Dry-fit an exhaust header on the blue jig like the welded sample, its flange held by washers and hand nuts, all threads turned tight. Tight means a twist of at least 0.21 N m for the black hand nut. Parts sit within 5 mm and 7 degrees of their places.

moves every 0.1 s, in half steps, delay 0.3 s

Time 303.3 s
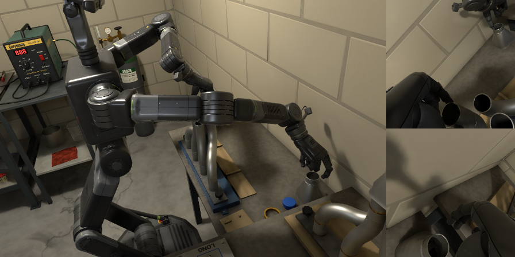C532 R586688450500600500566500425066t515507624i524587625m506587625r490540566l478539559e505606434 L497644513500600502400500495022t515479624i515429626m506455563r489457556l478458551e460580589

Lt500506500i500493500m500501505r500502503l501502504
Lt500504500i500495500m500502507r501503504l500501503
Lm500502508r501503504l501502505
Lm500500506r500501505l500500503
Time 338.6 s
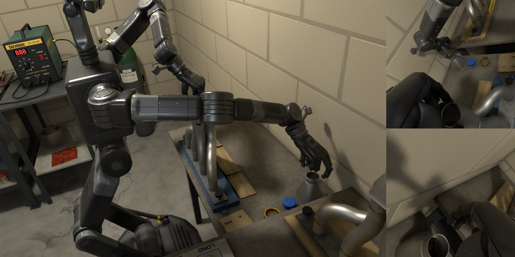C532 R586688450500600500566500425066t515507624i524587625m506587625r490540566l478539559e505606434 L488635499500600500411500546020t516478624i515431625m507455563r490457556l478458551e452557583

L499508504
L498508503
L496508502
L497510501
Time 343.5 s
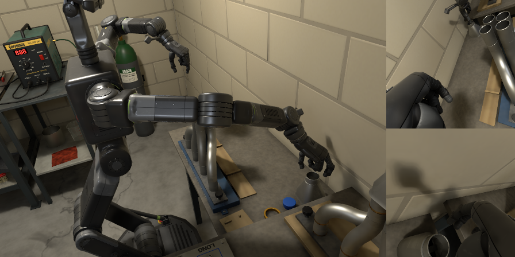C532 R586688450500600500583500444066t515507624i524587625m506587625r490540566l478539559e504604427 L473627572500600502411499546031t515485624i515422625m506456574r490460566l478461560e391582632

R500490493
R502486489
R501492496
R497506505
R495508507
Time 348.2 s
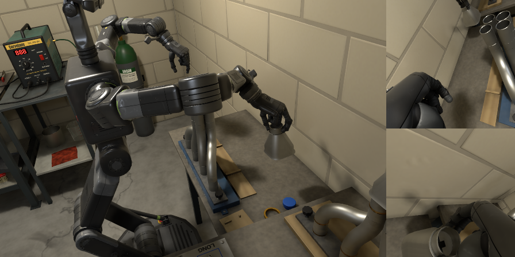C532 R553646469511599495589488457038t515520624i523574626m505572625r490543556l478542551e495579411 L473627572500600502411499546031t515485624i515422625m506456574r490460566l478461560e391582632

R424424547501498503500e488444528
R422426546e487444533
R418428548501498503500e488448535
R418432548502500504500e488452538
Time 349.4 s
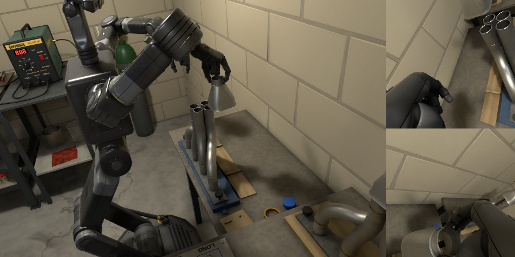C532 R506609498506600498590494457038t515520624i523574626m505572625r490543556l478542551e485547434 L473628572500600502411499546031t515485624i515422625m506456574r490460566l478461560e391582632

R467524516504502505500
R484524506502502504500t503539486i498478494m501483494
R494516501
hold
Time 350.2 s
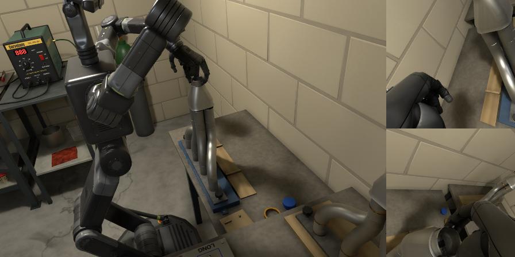C532 R492614507500600500589500454038t515520624i525574626m506573625r490543556l478542551e482543444 L473628572500600502411499546031t515485624i515422625m506456574r490460566l478461560e391582632

R503504492503502502500
R501506491
R500506493502502501500
R501506496
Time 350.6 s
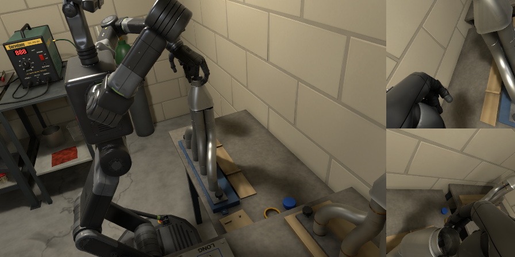C532 R492614506500600500589500454038t515520624i525574626m506573625r490543556l478542551e482543443 L473627572500600502411499546031t515485624i515422625m506456574r490460566l478461560e391582632

R499508497
R499508497
R499508497
R499508497
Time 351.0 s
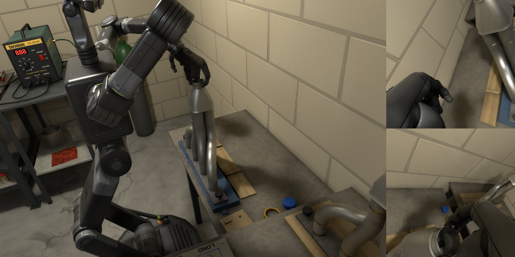C532 R493616506499600501588502453038t515520624i525574626m506573625r490543556l478542551e483544443 L473627572500600502411499546031t515485624i515422625m506456574r490460566l478461560e391582632

R499508497
R499508497t505539486
R499508497
R498508496
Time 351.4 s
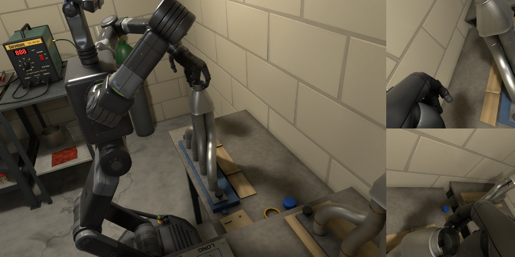C532 R493619506499600501588502453038t515520624i525574626m506573625r490543556l478542551e484545444 L473627572500600502411499546031t515485624i515422625m506456574r490460566l478461560e391582632

R498508496
R499508497
R499508497
hold
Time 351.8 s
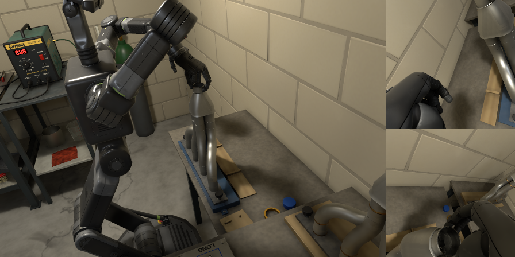C532 R493621506499600501588501453038t515520624i525574626m506573625r490543556l478542551e485546445 L473628572500600502411499546031t515485624i515422625m506456574r490460566l478461560e391582632

hold
L503484492498502503500t500502500i500497500
L507476486493506507500
L513492470489510512500e532478493
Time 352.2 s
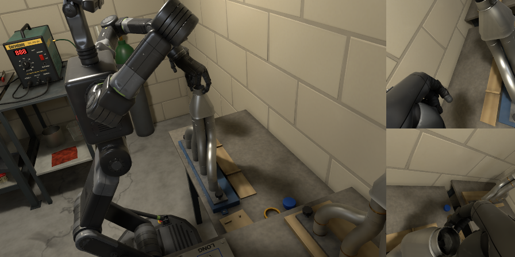C532 R493623506499600501588501453038t515520624i525574626m506573625r490543556l478542551e485546445 L473627572500600502411499546031t515485624i515422625m506456574r490460566l478461560e391582632

L515520457485514514500e544482492
L514548444484520516500
L510566436484526513500
L503580432484530509500
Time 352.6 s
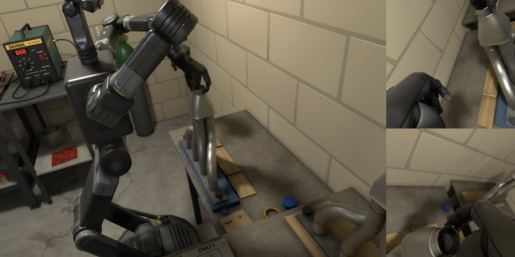C532 R492623506499600501588501453038t515520624i525574626m506573625r490543556l478542551e485546445 L475626569494600497414497550034t515487624i515419625m506456574r490460566l478461560e397578631

L497584430487534501500
Rt506539486 L491582431494534491500e557522491
L485576434501532484500e552514487
L483566443506530477500e546508486
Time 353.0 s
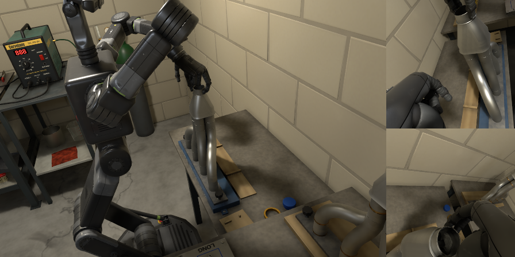C532 R493623506499600501588501453038t515520624i525574626m506573625r490543556l478542551e485546445 L476640556485598488425496566034t515487624i515419625m506456574r490460566l478461560e410582629

L483560447509528472500e543510486
L483550454510524471500e538510487
L482546459510522471500e534520489
L483542462510520468500e529534493
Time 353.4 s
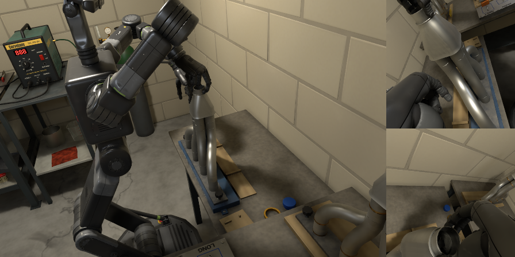C532 R493623506499600501588501453038t517520624i525574626m506572625r490543556l478542551e485546445 L474655544494600492441503581034t515487624i515419625m506456574r490460566l478461560e420584626

L483540464511518466500
Rt503539485 L487536467512516465500
L487536469514516466500
L487536469514516466500
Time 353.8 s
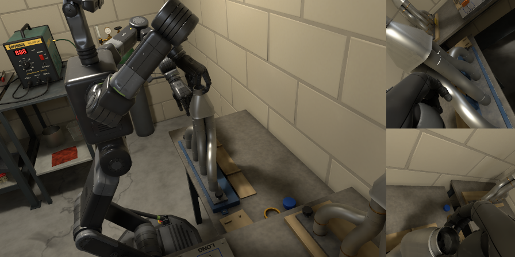C532 R493623506499600501588501453038t517520624i525574626m506572625r490543556l478542551e485546445 L471665536514599499455507589034t515487624i515419625m506456574r490460566l478461560e427590625

L488534472514516466500
L488532472513514463500
L488530472513514463500
L489532473512514465500
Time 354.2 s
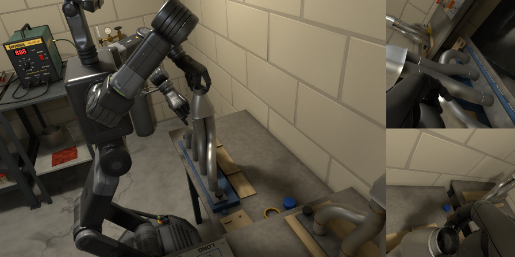C532 R493623506499600501588501453038t517520624i525574626m506572625r490543556l478542551e485546445 L470672531536593505467508594034t515487624i515419625m506456574r490460566l478461560e430606624

L488532475512514465500
L490532476512512465500e502566479
L490530476513512463500
L491530477515512464500
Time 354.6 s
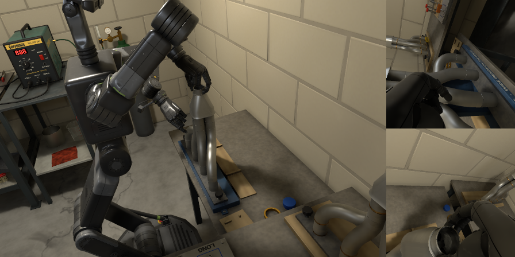C532 R493623505499600501588501453038t517520624i525574626m506572625r490543556l478542551e485546445 L468678526558581508478506597034t515487624i515419625m506456574r490460566l478461560e431621620

Rt502539485 L491532477514512466500
L494532477512512465500
L497532479512512465500
L501530481512510465500e494544477
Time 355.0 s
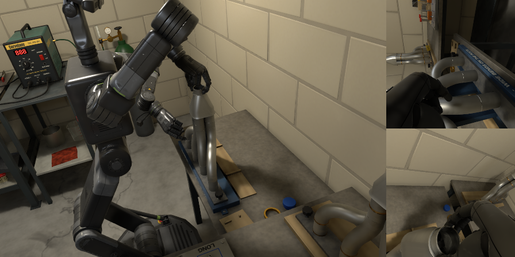C532 R493623505499600501588501453038t517520624i525574626m506572625r490543556l478542551e485546445 L467684521576564509487501599034t515487624i515419625m506456574r490460566l478461560e430634616

L504530483513510467500
L507524486510510471500
L511520488509508477500
L512514493507506483500
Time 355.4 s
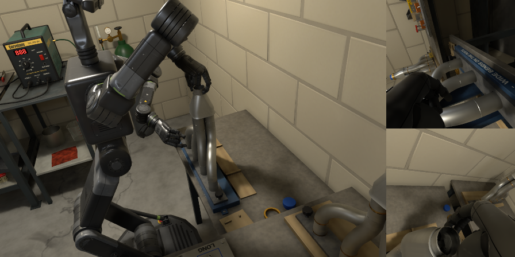C532 R493623505499600501588501453038t516520624i525574626m506572625r490543556l478542551e485546445 L468690517590543508494495600034t515487624i515419625m506456574r490460566l478461560e429643611

L514508497505504486500
L508504498503502492500
hold
hold
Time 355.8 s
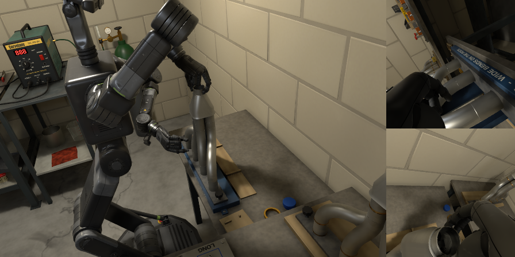C532 R493623505499600501588501453038t516520624i525574626m506572625r490543556l478542551e485546445 L470693515596529505498490599034t515487624i515419625m506456574r490460566l478461560e428646609

L500498500
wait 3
L501498498
L502498497
hold
hold
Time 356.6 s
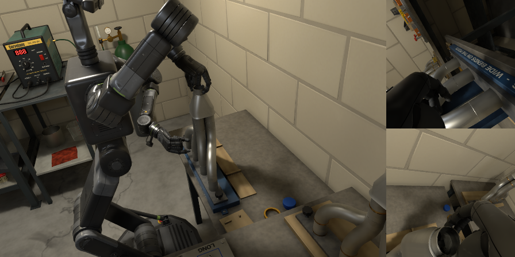C532 R493623505499600501588501453038t516520624i525574626m506572625r490543556l478542551e485546445 L471694515596526505498489599034t515487624i515419625m506456574r490460566l478461560e428646609

hold
L514504500t500497500i500503500
L530508501t500494500i500505500
L538508502i500505500e518490495
L532506500t500496500i500505500e516490494
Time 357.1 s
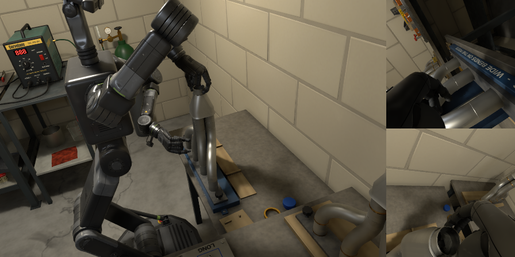C532 R493623505499600501588501453038t516520624i525574626m506572625r490543556l478542551e485546445 L472694515596526505498489599034t515487624i515420625m506456574r490460566l478461560e429646609

L519504501t500496500i500505500e509494497
Li500505500
Lt500497500i500505500
L498498499t500496500i500505500
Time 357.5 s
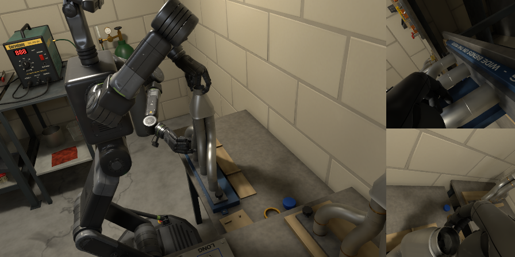C532 R493623505499600501588501453038t516520624i525574626m506572625r490543556l478542551e485546445 L478696515596526505498489599025t515481624i515426625m506456574r490460566l478461560e432645608

Li500501500
Lt499500500i500502500
L499498497501496498500t500489498i501513497m500500499r500500499l501499499
L499498497501490498500t501478494i503525493m500500497r500500497l501500497
L499498497500486500500t503469490i505532488
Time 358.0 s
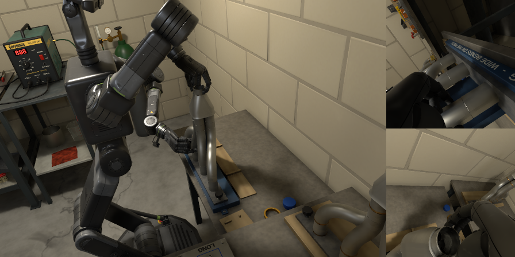C532 R493623505499600501588501453038t516520624i525574626m506572625r490543556l478542551e485546445 L478696515596526505498489599021t515478624i515428626m506456574r490460566l478461560e432645608

L499498497500486500500i505530489m500500497r500500497l501500497
L499498497500486500500t502469490i503531488m500500497r500500497l501500497
L498502499500488500500m500500497
Ri496477493 L497502501502492501500t501469489m500500497r500500497l500500498
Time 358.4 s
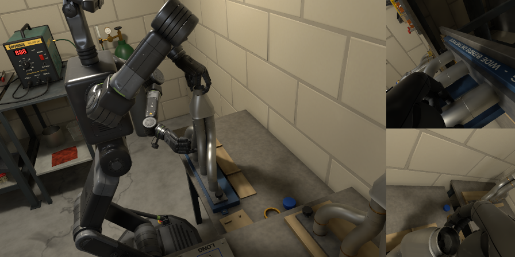C532 R493623505499600501588501453038t516520624i525574626m506572625r490543556l478542551e485546445 L479695515596526512490489599018t517477624i521431626m506456571r490460563l479461557e431648605

Lm500500497r500500497l500500498
hold
Lt503469489i496531487m500500497r500499498l500499498
hold
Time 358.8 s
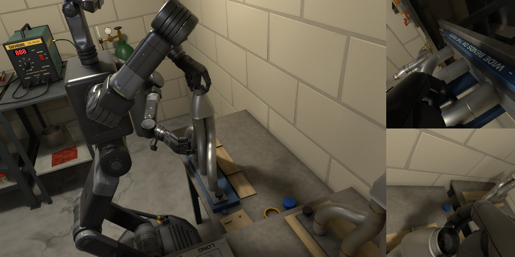C532 R493623505499600501588501453038t516520624i524574625m506572625r490543556l478542551e485546445 L479695515595526517485490598018t517477624i524431626m506456567r490460559l479461554e431650603

L499502502502496501500
L501496498501490498500t506469489i504531488m500499498r499499499l500499499
L501496496501484498500
L501496496498482499500
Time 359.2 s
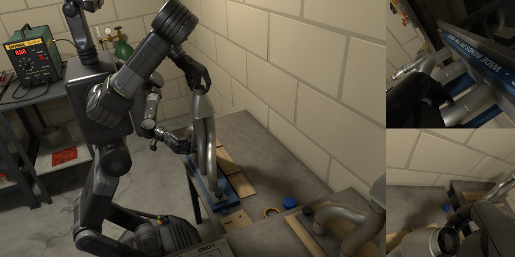C532 R493623505499600501588502453038t516520624i523574625m506572625r490543556l478542551e485546445 L479696515595526518484489598018t515476624i515431625m506456564r491459557l479460552e431651603

L499496497498486499500i504530489r500498499l500499499
Le505506489
hold
hold
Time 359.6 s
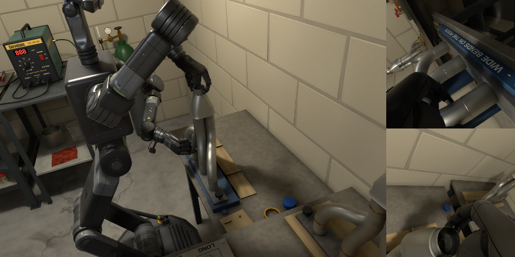C532 R493623505499600501588502453038t516520624i523574625m506572625r490543556l478542551e485546445 L479696515592526528474489596018t515476624i514431625m506455563r490458557l478459551e430655599

hold
L498496499498502499500
L497496501498506499500
Rt502539486m500484495 L499496502500508500500
L499498502500506500500t504476493i504523493
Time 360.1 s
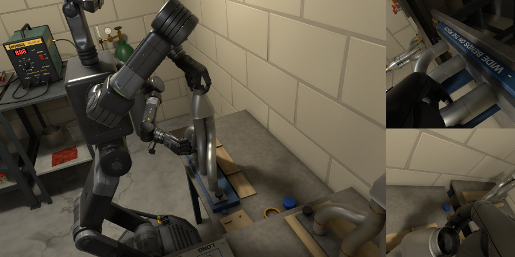C532 R493623505499600501588502453038t516520624i523574625m506572625r490543556l478542551e485546445 L479696515592526529473488596018t516476624i514431625m506455562r490457556l478458550e431655598

Lt501492498i501508498
L498498499498502499500t499501500i499500500
Lt499502500i498499500
L498498499t500502500i499499500
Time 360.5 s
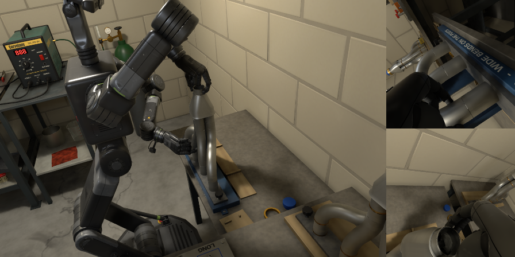C532 R493623505499600501588502453038t515520624i523574625m506572625r490543556l478542551e485546445 L479696515593526525477488597018t516476624i516430626m506455562r490457556l478458550e431653600

Lt500502500i500498500
Lt500505500i501495500m500500502r500501501l500501501
Lt500509500i501489500m500501506r500501502l501503503
Lt499508500i500492500m500500507r500502506l500501504
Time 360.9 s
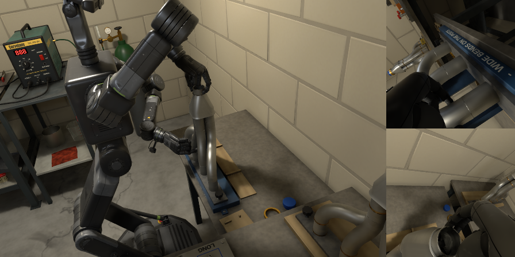C532 R493623505499600501588501453038t515520624i523574625m506573625r490543556l478542551e485546445 L479695515594525524478489597023t516479624i514428626m506455562r490457556l478458550e431653600

Lm500500506r500501504l500501503
Lm500500506l500500506
Lr500502503
Lr500502503
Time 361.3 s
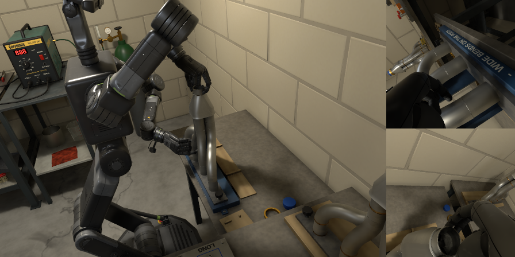C532 R493623505499600501588501453038t515520624i523574625m506573625r490543556l478542551e485546445 L479695515594525524478489597036t515488624i515419626m506456569r490459561l478460554e431653600

Lt500499500m500500501r500501503
L498498499m500500501
Lr500499501
L497498498r500499501
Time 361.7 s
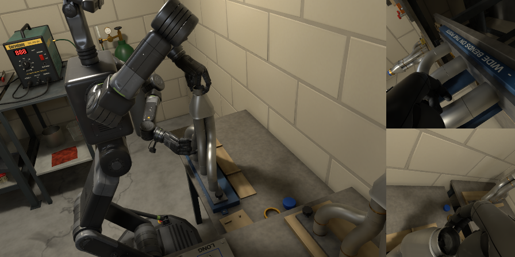C532 R493623505499600501588501453038t515520624i523574625m506573625r490543556l478542551e485546445 L479696515594525524478489597035t515488624i515419626m506456574r490461564l478460559e431653600

L491496496r500499501
L483494496r500500501
L477492494r500500501
L473492494
L471492492
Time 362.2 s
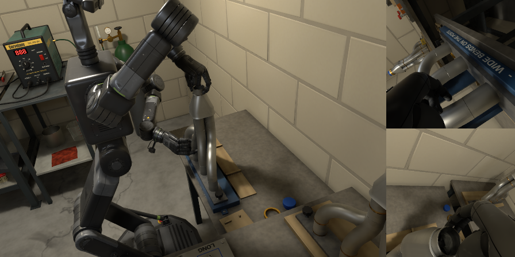C532 R493623505499600501588501453038t515520624i523574625m506573625r490543556l478542551e485546445 L477695515594526524478489597035t515488624i515419626m506456574r490460565l478460559e431654600

L476492493
L485494494
hold
hold
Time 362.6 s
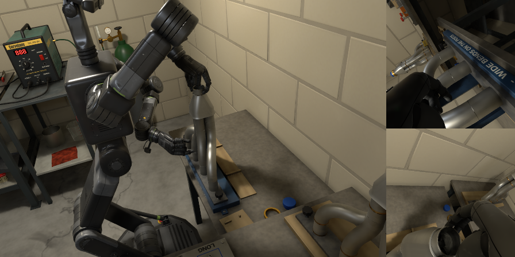C532 R493623505499600501588501453038t514520624i523574625m506573625r490543556l478542551e485546445 L472694514594525524478489597035t515488624i515419626m506456574r490460566l478460559e429656600

Rt505539485m500483494
hold
L504500501
L514502505
L523506506500502500500e513486506
L527506506e515484506
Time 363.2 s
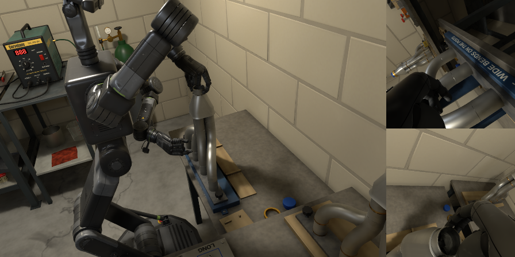C532 R493623505499600501588501453038t515520624i523574625m506573625r490543556l478542551e485546445 L471693513594526524478489597035t515488624i515419626m506456574r490460566l478460559e428656600

L525506505
L524506507
L517504504500502500500
hold
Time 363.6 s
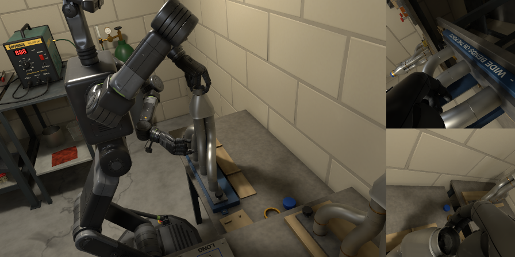C532 R493623505499600501588501453038t515520624i523574625m506572625r490543556l478542551e485546445 L476695514594525523479489597035t515488624i515419626m506456574r490460566l478460559e431654600

L502498501
hold
Lt500495500i500505500
hold
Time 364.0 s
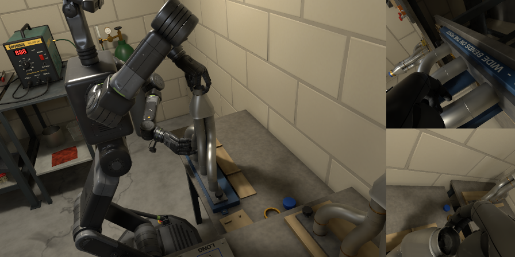C532 R493623505499600501588501453038t515520624i523574625m506572625r490543556l478542551e485546445 L479696515594526523480489597035t515488624i515419626m506456574r490460566l478460559e431653601

Li500505500
Lt500496500i500506500
Lt500496500i500506500
Lt500496500i500507500
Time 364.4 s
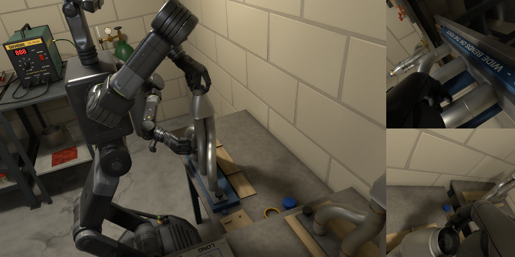C532 R493623505499600501588501453038t515520624i523574625m506572625r490543556l478542551e485546445 L479695515594526523480489597029t515483624i515423626m506456574r490460566l478460559e431652601

Lt500496500i500507500
Lt500496500i500501500
Lt500496500
Lt500495499i501510498
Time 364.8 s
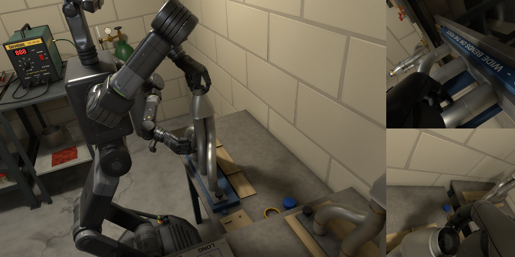C532 R493623505499600501588501453038t515520624i523574625m506572625r490543556l478542551e485546445 L479695515594526523480489597022t515479624i515429626m506456574r490460566l478460559e431652601

Lt501483496i503523494m500500497r500499498l501500498
Lt503473491i505533488r500500497
Lt503470490i505534487m500500497l501500497
Lt503469489m500500497r500500497
